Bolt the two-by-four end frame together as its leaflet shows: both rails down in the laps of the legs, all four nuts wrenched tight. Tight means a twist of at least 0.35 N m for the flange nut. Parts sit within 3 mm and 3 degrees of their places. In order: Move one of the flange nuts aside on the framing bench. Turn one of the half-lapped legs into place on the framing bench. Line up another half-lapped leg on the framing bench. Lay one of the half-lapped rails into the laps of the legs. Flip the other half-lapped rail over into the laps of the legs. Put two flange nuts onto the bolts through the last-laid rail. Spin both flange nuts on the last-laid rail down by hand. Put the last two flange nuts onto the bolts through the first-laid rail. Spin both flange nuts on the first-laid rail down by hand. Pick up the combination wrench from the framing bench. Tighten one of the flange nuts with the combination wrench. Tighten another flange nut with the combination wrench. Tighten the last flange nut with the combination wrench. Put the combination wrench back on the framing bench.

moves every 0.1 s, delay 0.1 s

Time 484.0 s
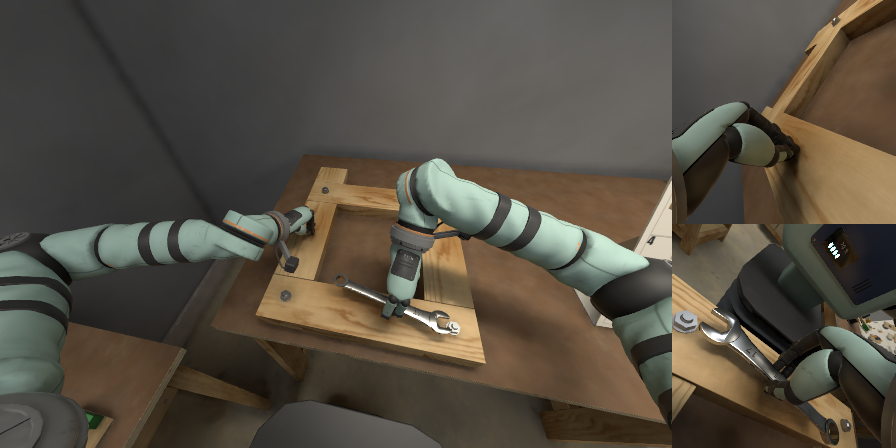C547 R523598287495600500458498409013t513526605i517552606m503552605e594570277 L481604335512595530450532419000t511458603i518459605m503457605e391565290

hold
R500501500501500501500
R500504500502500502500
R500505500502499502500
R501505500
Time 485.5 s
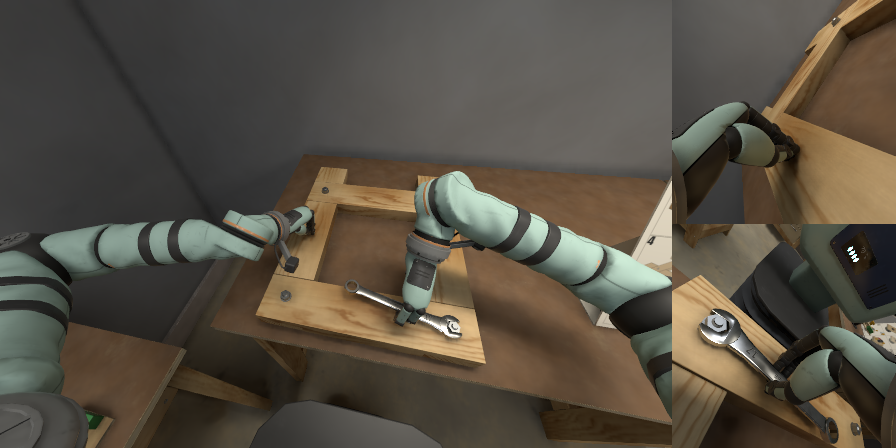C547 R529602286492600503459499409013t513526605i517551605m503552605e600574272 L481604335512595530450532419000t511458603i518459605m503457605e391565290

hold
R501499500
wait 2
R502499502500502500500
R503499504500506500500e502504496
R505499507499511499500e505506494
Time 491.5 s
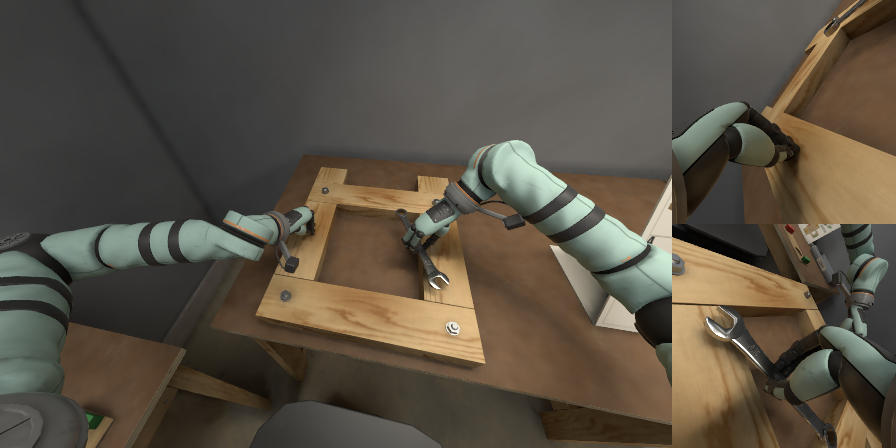C547 R542599320497600506404499471013t514527604i517552605m504552605e605574268 L481604335511595530450531419000t511458603i518459605m503457605e391565290

R496499533501485499500
R496499532501486499500
R496499528501488499500
R497499523501490499500
R498499516501493499500
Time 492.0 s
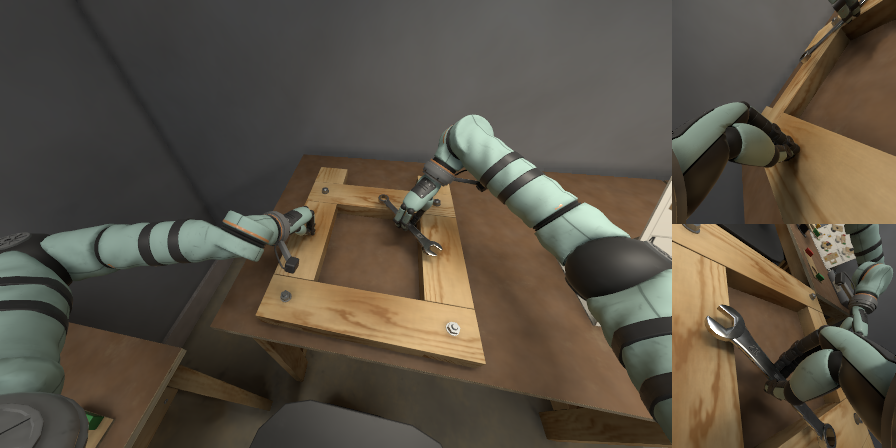C547 R540599337497600505415500447013t514527604i517552605m504552605e587566282 L481604335511595530450531419000t511458603i518459605m503457605e391565290

R499499509501496499500
R500499504
Rt500514496
hold
R500499501500500500500
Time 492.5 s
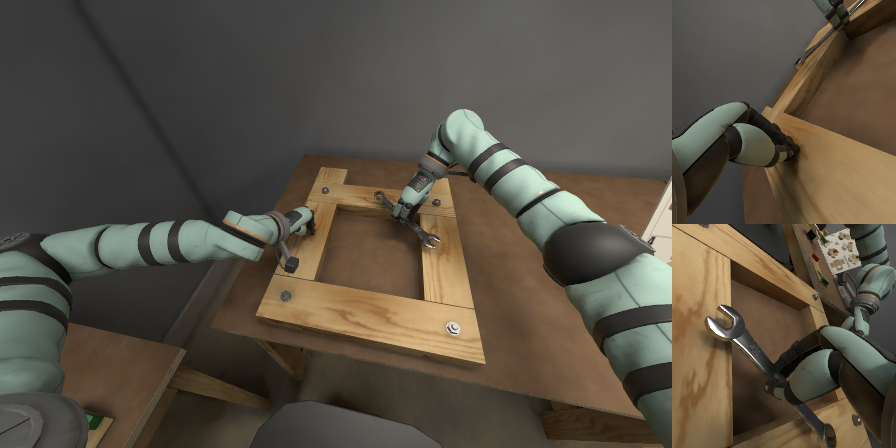C547 R540599340497600505418501443013t514526604i517552605m504552605e579562285 L481604335511595530450531419000t511458603i518459605m503457605e391565290

hold
hold
R500501500499499500500
R500504500
R500507500499500499500
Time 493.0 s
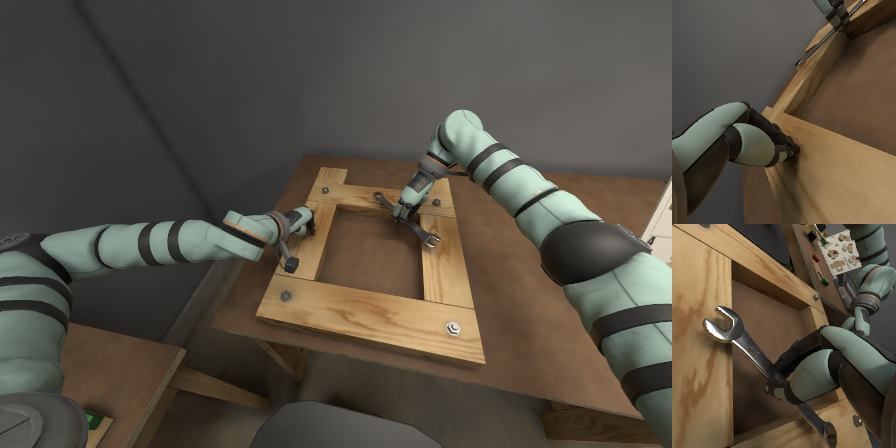C547 R540600340497600505418500442013t513526605i517552605m504552605e578562286 L481604335511595530450532419000t511458603i518459605m503457605e391565290

R500508500498500499500
R500506500
R500503500
hold
hold
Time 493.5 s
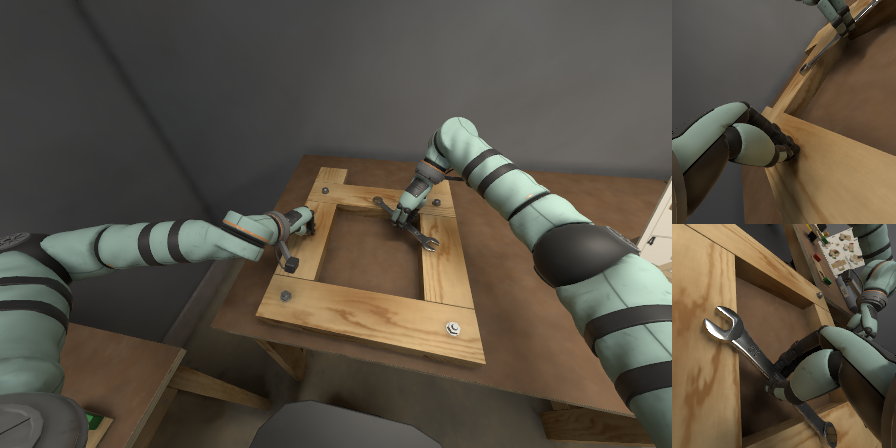C547 R540603340498600503418500442013t513526605i517552605m504552605e577563286 L481604335512595530450531419000t511458603i518459605m503457605e391565290

hold
Rt500507498i500495499m500498499
Rt501500500i500499500m500499500
Rt500499500i500501500m500501500
Rt500499500i500502500m500502500
Rt500499500i500502500m500503500
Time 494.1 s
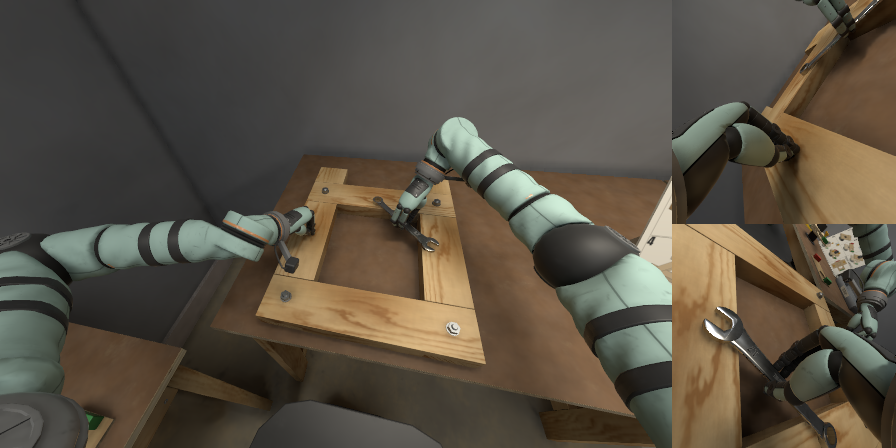C547 R540603340498600503418500442016t513524605i517553606m504552606e577563286 L481604335512595530450532419000t511458603i518459605m503457605e391565290

Rt500498500i500503500m500503500
Rt500494500i500506500m500506500
hold
Rt500497500m499503500
Ri501501500
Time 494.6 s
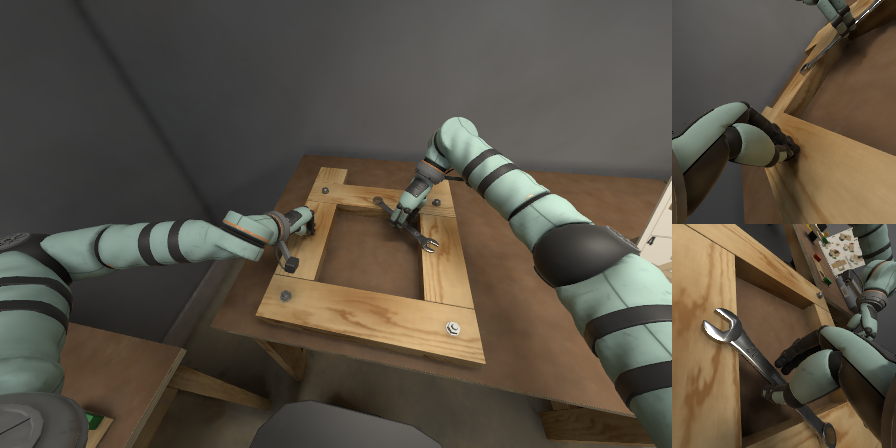C547 R540603340498600503418500442026t513520605i517559606m504559606e577563286 L481604335512595530450532419000t511458603i518459605m503457605e391565290

hold
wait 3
R500500502499501499500
R499501503498502499500
R498501503498503499500
R498500502499503499500
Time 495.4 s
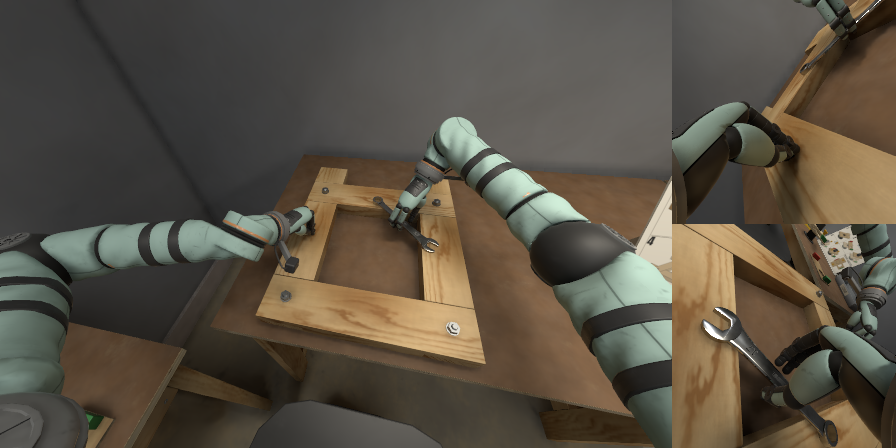C547 R540603341499600501418500443028t513519605i518560606m503559606e575563286 L481604335511595530450532419000t511458603i518459605m503457605e391565290

hold
R501500501
hold
hold
R499500501t500504500i500495500m500497500
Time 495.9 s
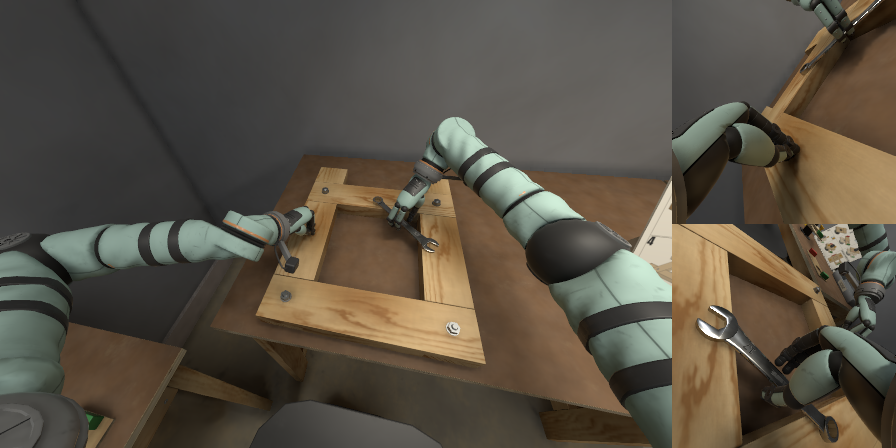C547 R540604341500600501416500446028t513519605i518560606m503559606e574562287 L481604335512595530450532419000t511458603i518459605m503457605e391565290

Rt500507500i500493500m500494500
R499500501i500493500
Rt499506500i500493500m500494500
Rt499506500i500493500m500494500
Rt500501499i500498499m500494499
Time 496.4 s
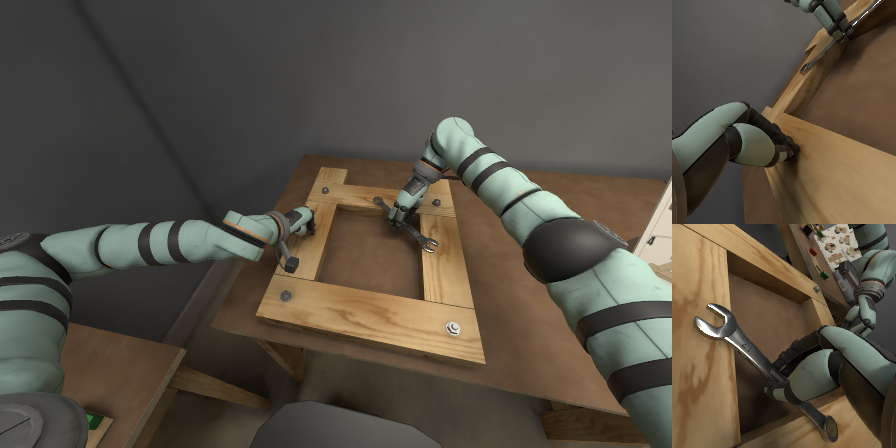C547 R539604342500600501416500446016t513525605i518554606m503554606e573562287 L481604335512595530450532419000t511458603i518459605m503457605e391565290

Rt500506498i499494498m500499499
Rt501512496i499492497m500498498
R500500500499500500500t502517495i499490497m500497498
Ri500489496
hold
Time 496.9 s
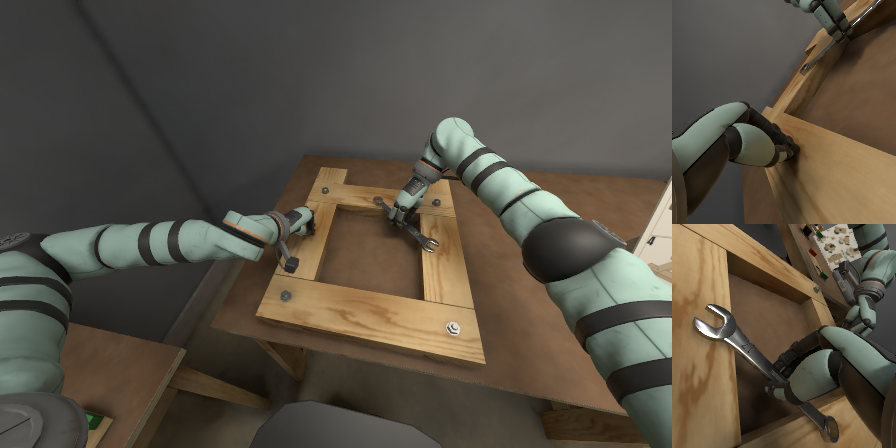C547 R539604341500600500416500446013t513526605i517551606m503552605e573562287 L481604335512595530450532419000t511458603i518459605m503457605e391565290

Rt501515495m501496498
hold
R500498500
R500496500
R501493500t501506498
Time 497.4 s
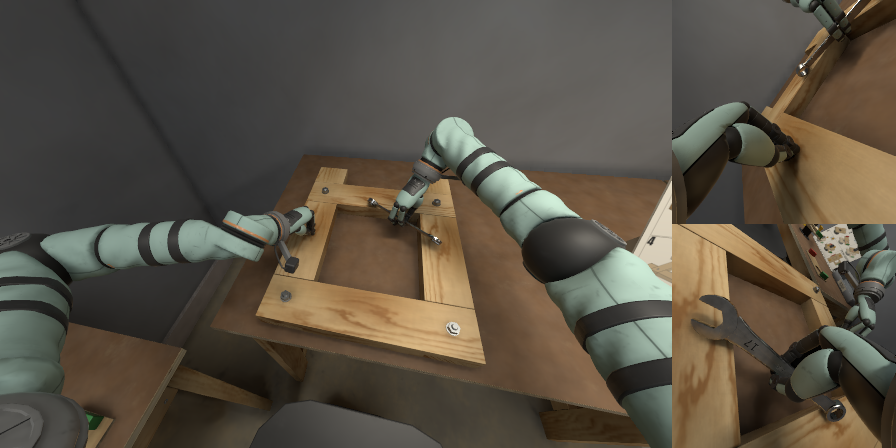C547 R539604341500600500416500446000t513536602i518543603m504548603e572562287 L481604335512595530450532419000t511458603i518459605m503457605e391565290

R501490499t501503499
R500489499m500499500
R500490500
R501492500m500499500
R501495500i499496499
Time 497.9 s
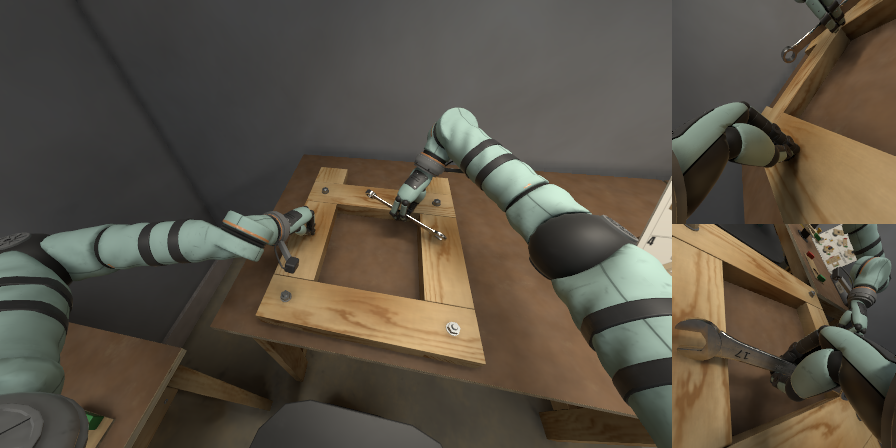C547 R539599341500600500416500445000t513537601i518543603m504547603e574560287 L481604335512595530450532419000t511458603i518459605m503457605e391565290

R500497500
Rm500499500
Rt501504499
R500500500
Ri500496498
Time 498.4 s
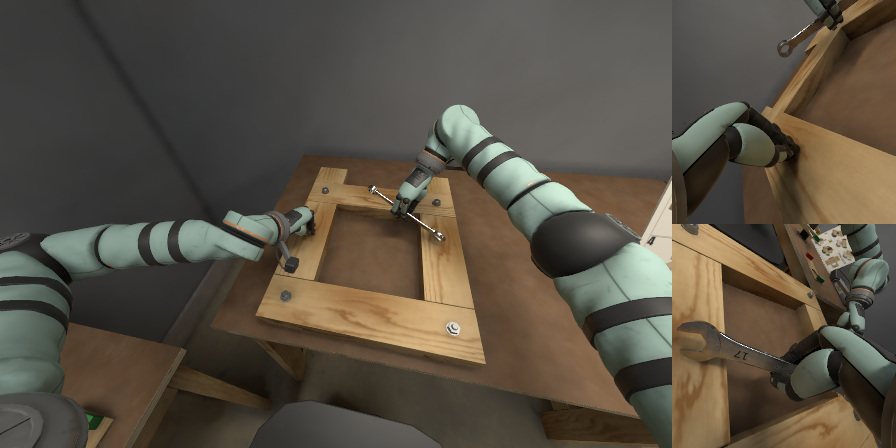C547 R539598341500600500416500445000t513537602i517543604m504546603e574559287 L481604335512595530450532419000t511458603i518459605m503457605e391565290

Rm500499500
hold
R500500500t500504499i500496499
hold
hold
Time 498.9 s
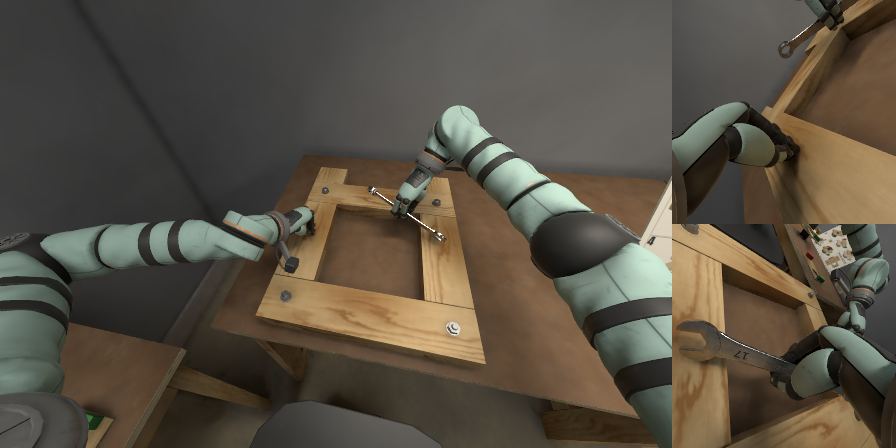C547 R539598341500600500416500446000t513537602i518543604m504545603e574559287 L481604335512595530450532419000t511458603i518459605m503457605e391565290

Rt501505498i499495498m500499500
hold
Rt502506498i499495498
R501500500500501500500i500494498
R501500501500503500500
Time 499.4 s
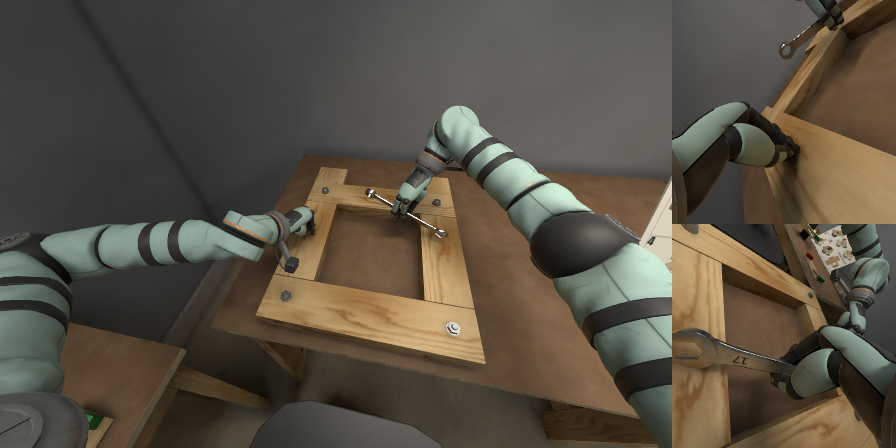C547 R539598341500600500416500446000t512537602i517542604m504545604e574560287 L481604335512595530450532419000t511458603i518459605m503457605e391565290

R501501501500505500500m500499500
R501501501500506500500
R502501502500506500500
R502502502500506500500t502506498
R502502502500507500500
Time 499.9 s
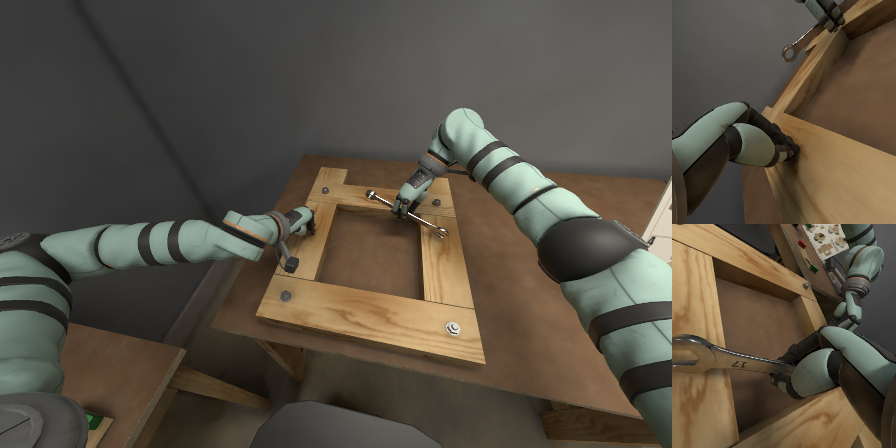C547 R540599342500600500411500454000t512537602i518542604m504545604e577561286 L481604335512595530450532419000t511458603i518459605m503457605e391565290

R502502502500507500500
R502502502500507500500
R502502502500507500500i499494498
R502502503500507500500t502508497m500499499
R501501502500507500500m500498499
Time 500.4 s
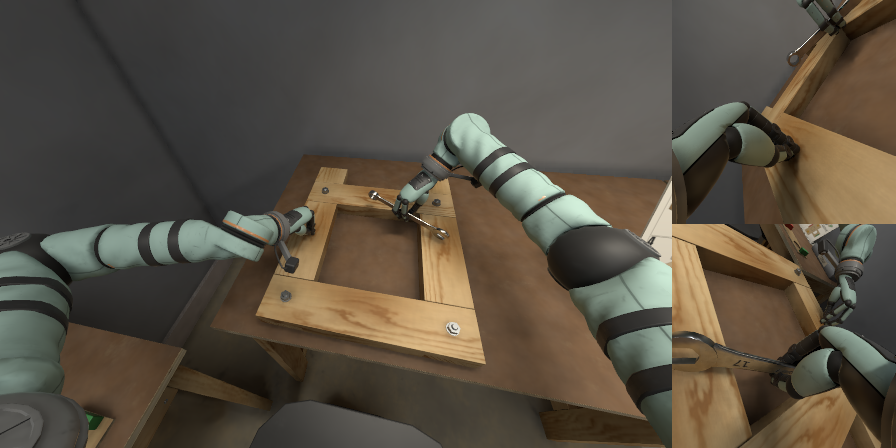C547 R541601343500600500406500466000t512537602i518542604m504545604e581563285 L481604335512595530450532419000t511458603i518459605m503457605e391565290

R501501502500506500500
R502501502500504501500
R501501501500503501500i499493497
R500500500500502500500
hold
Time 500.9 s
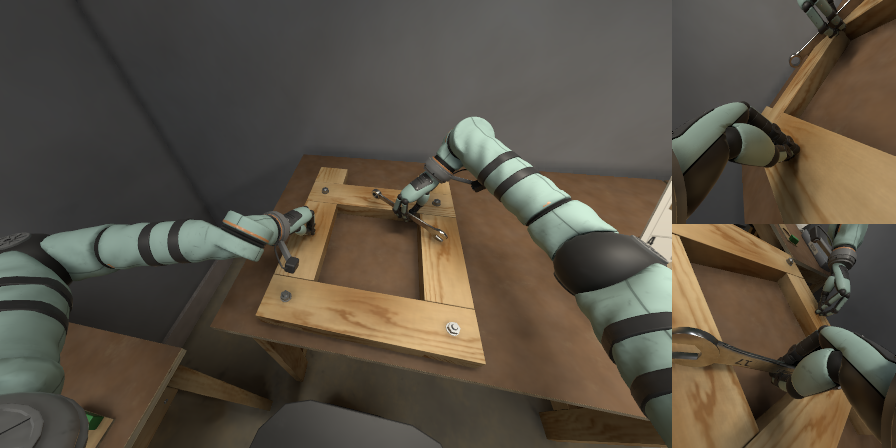C547 R542602344500600500403500476000t512538602i518542605m504544604e583565283 L481604335511595530450532419000t511458603i518459605m503457605e391565290

hold
R499500501
R499501502499501500500
R499503503499502500500
R498504504500503500500
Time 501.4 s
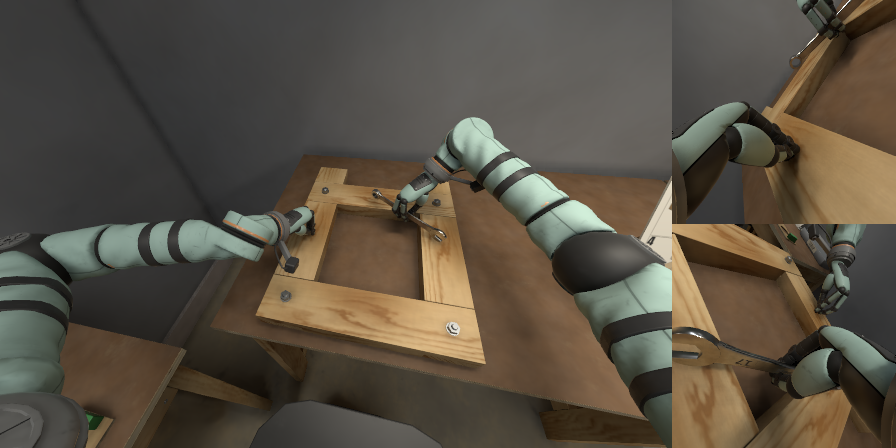C547 R542602344500600500403500477000t512538602i517542605m504544604e583565284 L481604335511595530450532419000t511458603i518459605m503457605e391565290

R497504505501503500500
R497504505500503500500
R497505503500503500500
R497504501
R497503500500501500500
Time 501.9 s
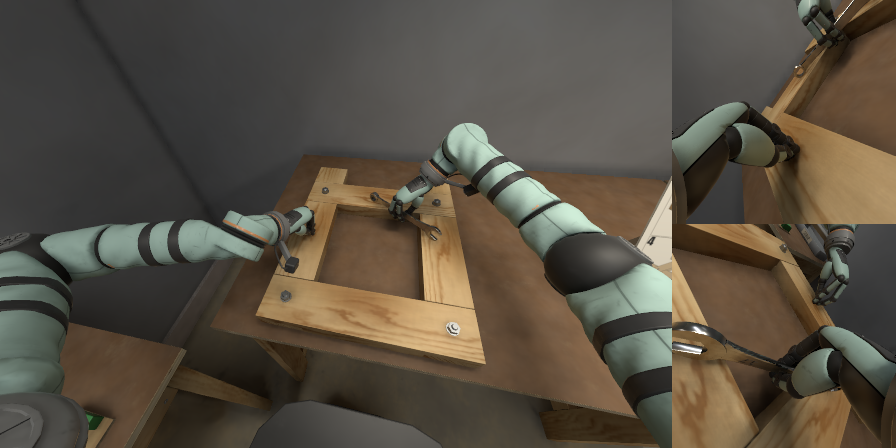C547 R540605346500600500402500482000t511538602i517541604m504545604e581566284 L481604335512595530450532419000t511458603i518459605m503457605e391565290

R497503498
R497503497
R497503498
R498502499
hold
